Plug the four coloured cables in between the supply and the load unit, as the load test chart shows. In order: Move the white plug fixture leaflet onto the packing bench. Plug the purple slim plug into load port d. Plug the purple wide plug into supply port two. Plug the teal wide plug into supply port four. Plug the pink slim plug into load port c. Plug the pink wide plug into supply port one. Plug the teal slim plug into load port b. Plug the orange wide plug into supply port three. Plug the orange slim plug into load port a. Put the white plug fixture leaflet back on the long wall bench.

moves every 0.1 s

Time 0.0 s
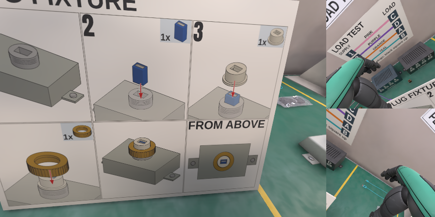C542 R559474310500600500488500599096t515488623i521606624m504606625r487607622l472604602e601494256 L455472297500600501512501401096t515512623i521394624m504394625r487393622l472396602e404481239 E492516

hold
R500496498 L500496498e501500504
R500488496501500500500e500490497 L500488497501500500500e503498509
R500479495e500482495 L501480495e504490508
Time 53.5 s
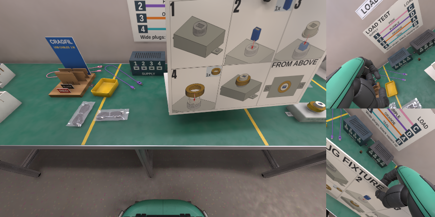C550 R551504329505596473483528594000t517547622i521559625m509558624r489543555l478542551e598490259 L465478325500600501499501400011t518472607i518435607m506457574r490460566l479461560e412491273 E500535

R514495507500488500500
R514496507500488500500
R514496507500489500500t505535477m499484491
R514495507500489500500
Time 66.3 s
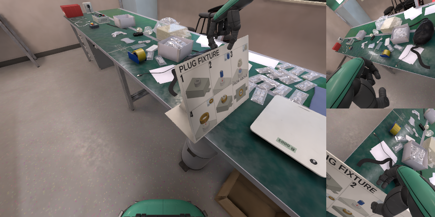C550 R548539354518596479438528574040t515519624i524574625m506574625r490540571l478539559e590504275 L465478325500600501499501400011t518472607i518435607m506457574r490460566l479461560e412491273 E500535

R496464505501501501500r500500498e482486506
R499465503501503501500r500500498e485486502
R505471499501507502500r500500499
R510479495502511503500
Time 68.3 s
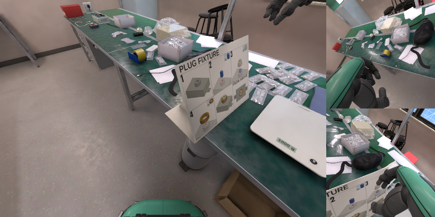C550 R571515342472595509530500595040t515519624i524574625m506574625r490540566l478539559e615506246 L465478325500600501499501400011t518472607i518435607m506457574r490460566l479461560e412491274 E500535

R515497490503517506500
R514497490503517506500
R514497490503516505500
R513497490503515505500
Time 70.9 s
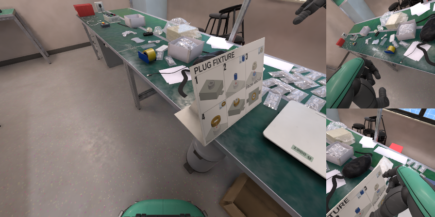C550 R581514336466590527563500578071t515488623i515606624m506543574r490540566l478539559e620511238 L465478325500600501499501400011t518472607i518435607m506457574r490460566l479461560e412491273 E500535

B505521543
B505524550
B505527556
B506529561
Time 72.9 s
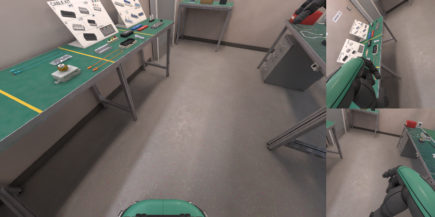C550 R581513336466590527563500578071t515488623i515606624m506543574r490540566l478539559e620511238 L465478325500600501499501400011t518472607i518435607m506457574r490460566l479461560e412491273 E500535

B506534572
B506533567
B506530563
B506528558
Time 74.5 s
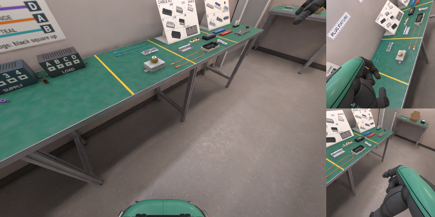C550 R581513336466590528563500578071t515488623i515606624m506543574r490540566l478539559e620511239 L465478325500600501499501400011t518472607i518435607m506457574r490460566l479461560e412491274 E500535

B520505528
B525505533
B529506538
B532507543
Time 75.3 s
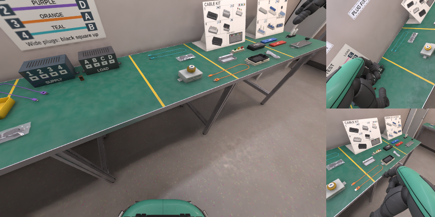C550 R580513336466590527563500578071t515488623i515606624m506543574r490540566l478539559e620511239 L465478325500600501499501400011t518472607i518435607m506457574r490460566l479461560e412491274 E500535

B540509556
B541509556
B541509555
B539509553
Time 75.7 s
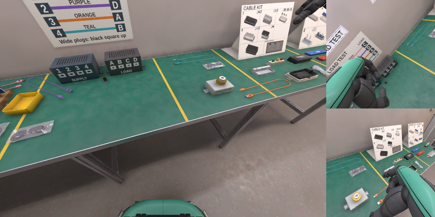C550 R581513336466590527563500578071t515488623i515606624m506543574r490540566l478539559e620511238 L465478325500600501499501400011t518472607i518435607m506457574r490460566l479461560e412491273 E500535

B537509551
B535508549
B533507545
B530506540
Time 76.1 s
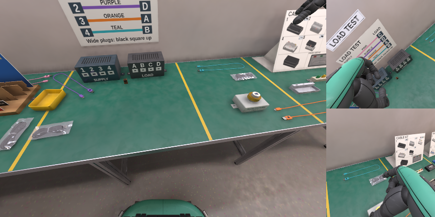C550 R580513336466590527563500578071t515488623i515606624m506543574r490540566l478539559e620511238 L465478325500600501499501400011t518472607i518435607m506457574r490460566l479461560e412491273 E500535

B526505535
B521504530
B517504523
B513503517
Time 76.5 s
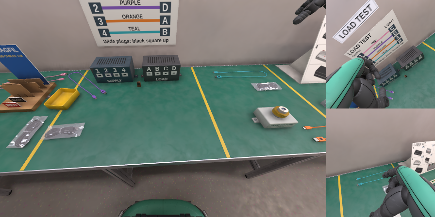C550 R581514336466590527563500578071t515488623i515606624m506543574r490540566l478539559e620511238 L465478325500600501499501400011t518472607i518435607m506457574r490460566l479461560e412491273 E500535

B508502511
hold
hold
hold
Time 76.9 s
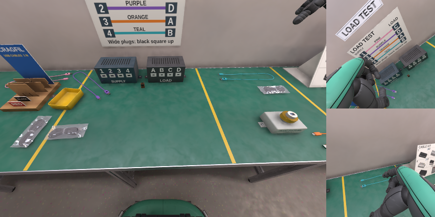C550 R581513336466590527563500578071t515488623i515606624m506543574r490540566l478539559e620511238 L465478325500600501499501400011t518472607i518435607m506457574r490460566l479461560e412491273 E500535

hold
hold
hold
hold
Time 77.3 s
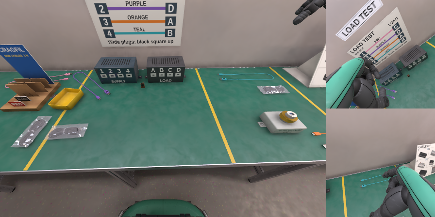C550 R581513336466590527563500578071t515488623i515606624m506543574r490540566l478539559e620511238 L465478325500600501499501400011t518472607i518435607m506457574r490460566l479461560e412491273 E500535

hold
Rt500503501i500497501 L498505500500501501500e494501497
Rt500508502i499492502 L494513502500502502500e487502494
Rt500511501i500489501 L489523505500504503500e479509493
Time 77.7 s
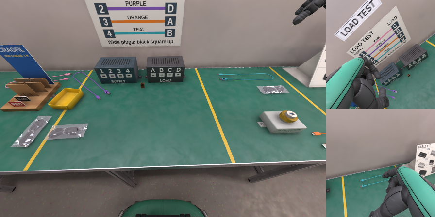C550 R581513336466590527563500578067t515491624i515603625m506543574r490540566l478539559e620511238 L464480326499600501498501400011t518472607i518435607m506457574r490460566l479461560e409492272 E500535

Rt500512500i500487500 L485532506500506504500e475517495
Rt500509498i500489495 L480542508500508504500e470526495
Rt500509493i500488487 L478547509500509502500
Rt501511486i501488483 L476550509499509498500
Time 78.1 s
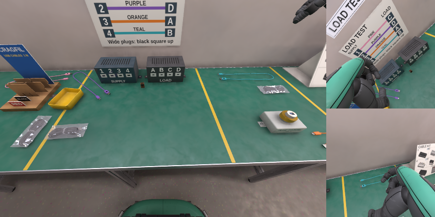C550 R581513336466590527563500578047t515503624i515587623m506543574r490540566l478539559e620511239 L457494328494600501489501401011t518472607i518435607m506457574r490460566l479461560e398501270 E500535

Rt501511484i501490487 L475550509499509495500
Rt501510488i502490494 L475550509498510493500
Rt501511494i501490499 L475550509498510492500e471532477
Rt501510498i501495500 L475550510498509491500
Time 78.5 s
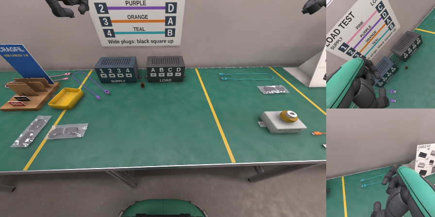C550 R581513336466590527563500578024t517519607i517571608m506543574r490540566l478539559e620511238 L446518333502600499473500404011t518472607i518435607m506457574r490460566l479461560e384517263 E500535

Rt501510499i500495500 L475550509497509490500
Rt499500499i500498499 L475551509496509490500
Rt500504498i502490496m500500498r500500498l501500498 L475550510496509490500
Rt499497500i500498500m500501500r500500499l501500500 L475550511496509491500
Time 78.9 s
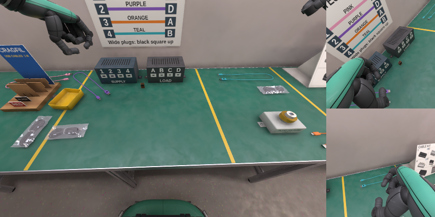C550 R581514336466590527563500578015t517525606i517567607m506543574r490540566l478539559e620511238 L437537337514599494462500407011t518472607i518435607m506457574r490460566l479461560e377528253 E500535

Rt501502501m500500501 L474550511496510491500
Rt500501500i499500501m500500501 L474549510496510491500
Rt501510497i502490496m500500498r500500498l500500499 L474550510495509491500e500512500
Rt500501500i500500501m500500499r500500501l500500501 L474550511495509491500
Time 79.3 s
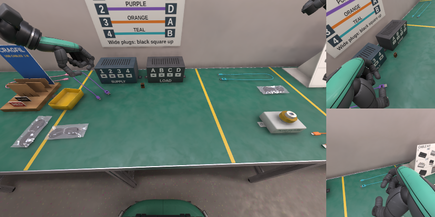C550 R581513336466590527563500578009t517529605i518562606m506543574r490540565l479539559e620511238 L426561341527595483448499415011t518472607i518435607m506457574r490460566l479461560e376534251 E500535

Rt500500501i499503501m500500501r500500501 L474548512495509491500
L477543510495509492500
Rm500500501 L480536508496507494500
L485526506497505496500
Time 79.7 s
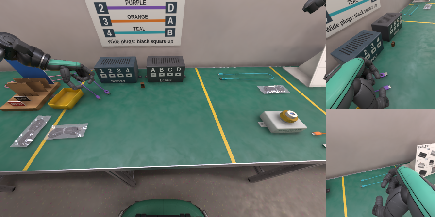C550 R581513336466590527563500578010t517529606i517565607m506543575r490540566l479539560e620511238 L416579345535590473438500422011t518472607i518435607m506457574r490460566l479461560e380540257 E500535

L490516504498503498500
L496508502499502499500
L499502501
hold
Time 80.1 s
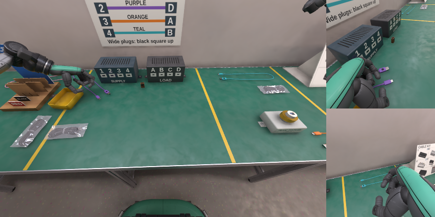C550 R581513336466590527563500578011t517529606i517565607m506543574r490540566l479539560e620511238 L414583346536588470435500424011t518472607i518435607m506457574r490460566l479461560e383542261 E500535

hold
hold
hold
L499499500
hold
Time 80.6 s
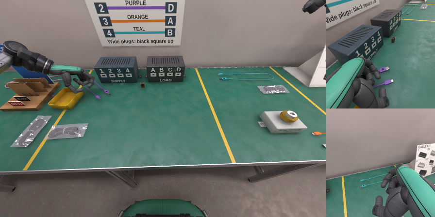C550 R581513336466590527563500578011t517529606i517565607m506543574r490540566l479539560e620511238 L413583346536588470435500424011t518472607i518435607m506457574r490460566l479461560e383542261 E500535

L500499500
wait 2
L503505502
L506510504500501500500
L508516505500502500500
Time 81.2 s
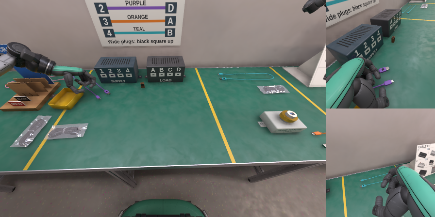C550 R581513336466590527563500578011t517529606i517565607m506543574r490540566l479539560e620511239 L415585347536588469435500424011t518472607i518435607m506457574r490460566l479461560e384543262 E500535

L508519506500502500500
L506518504
L503514502
L500509500
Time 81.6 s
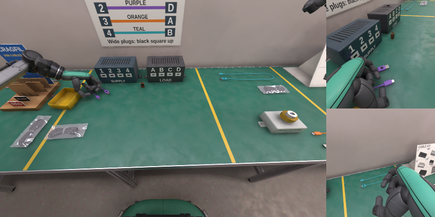C550 R581513336466590527563500578011t517529606i517565607m506543574r490540566l479539560e620511238 L417592349535588469434500425011t518472607i518435607m506457574r490460566l479461560e386546264 E500535

L500507500
hold
hold
hold
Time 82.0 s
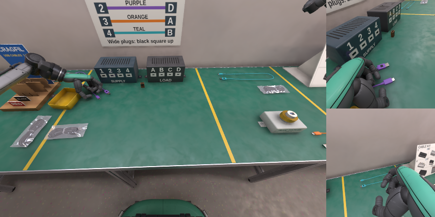C550 R581513336466590527563500578011t517529606i517565607m506543574r490540566l479539560e620511238 L417594349535588469434500425011t518472607i518435607m506457574r490460566l479461560e387547265 E500535

L500501499
L500503499
hold
hold
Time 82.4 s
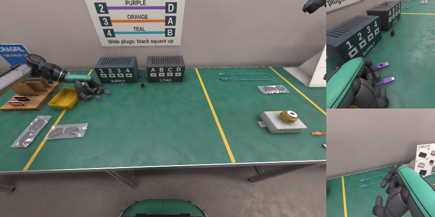C550 R581513336466590527563500578011t517529606i517565607m506543574r490540566l479539560e620511238 L417595349535588469434500425011t518472607i518435607m506457574r490460566l479461560e387547265 E500535

L500500500
hold
hold
L500501500
L500503500
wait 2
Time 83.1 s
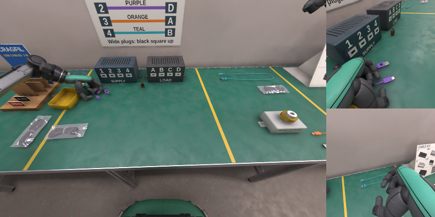C550 R581513336466590527563500578011t517529606i517565607m506543574r490540566l479539560e620511238 L417596349535588469434500425011t518472606i518435607m506457574r490460566l479461560e387547265 E500535

hold
hold
L500501500t499500500
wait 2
Lt499495500i500504500
hold
Lt500495500i501505500
Li501505500
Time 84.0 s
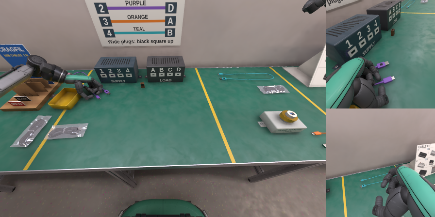C550 R581513336466590527563500578011t517529606i517565607m506543574r490540566l479539560e620511239 L417596349535588469434500425005t518467606i518439607m506457574r490460566l479461560e387547265 E500535

hold
Lt499498500i500505500
Lt499498500i500504500
Lt499497500i500504500
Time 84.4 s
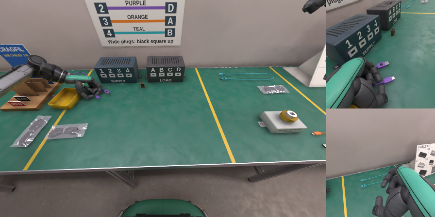C550 R581513336466590527563500578011t517529606i517565607m506543574r490540566l479539560e620511239 L417596349535588469434500425000t518465606i519444608m506457574r490460566l479461560e387547265 E500535

Lt500497500i501504500
Lt500497500i501504500
Lt500497500i501504500
Lt499497500i500504499
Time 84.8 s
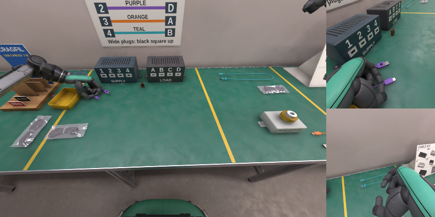C550 R581513336466590527563500578011t517529606i517565607m506543574r490540566l479539560e620511239 L417596349535588469434500425000t518462606i520448608m506457574r490460566l479461560e387547265 E500535

Lt499496500i500504499
Li500504499
Lt499498500i500501499
Lt501493496i502507495m500500499r500500499l500500499
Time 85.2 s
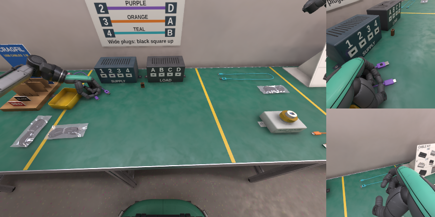C550 R581513336466590527563500578011t517529606i517565607m506543574r490540566l479539560e620511239 L417596349535588469434500425000t518462607i519449608m506457574r490460566l479461560e387547265 E500535

Lt502486491i503513490m500500497r500500497l501500497
Lt502481487i503518486
L500499499m500500497r500500497
L500497500m500500497r500500497l501500497
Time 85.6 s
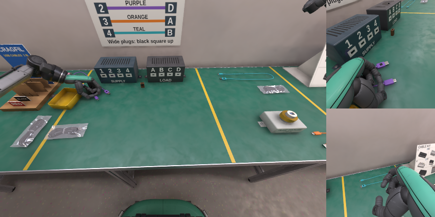C550 R581513336466590527563500578011t517529606i517565607m506543574r490540566l479539560e620511238 L417596349535588469434500425000t518461606i520450607m506457571r490460563l479461557e387547265 E500535

L500490500m500500497e498493500
L500482500t502485491i503514490m500500497r500500497
L503477497t501489494i502510493m500500497r500500497l500500498
L510477491500499500500t501491495i502509494m500500497l500500498
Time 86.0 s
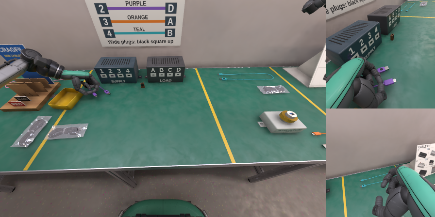C550 R581513336466590527563500578011t517529606i517565607m506543574r490540566l479539560e620511238 L418589348535588469434500425000t518461607i519450608m506456567r490460559l479461554e386545264 E500535

L517481483500497500500m500500497r500499497l500499498
L524487476500495500500m500500497
L528491472500495500500t501489493i502511492m500499498l500499499
L530491470500495500500t501487492i503512491m500499498r499499499l500499499
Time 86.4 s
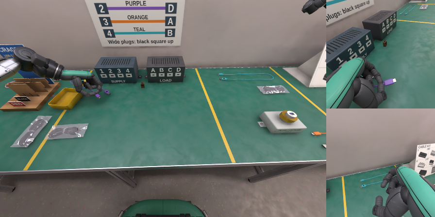C550 R581513336466590527563500578011t517529606i517565607m506543574r490540566l479539560e620511239 L428584338536589472439500421000t518461607i519450608m507456564r490459557l479460552e378542253 E500535

L531491471500495499500t502485491i503514490m500499499
L531492471499495499500t502483489i503515488r499499499l500499499
L530492471499495500500t502481488i504517487r500498499
L529492471500495500500t502481487i504518486
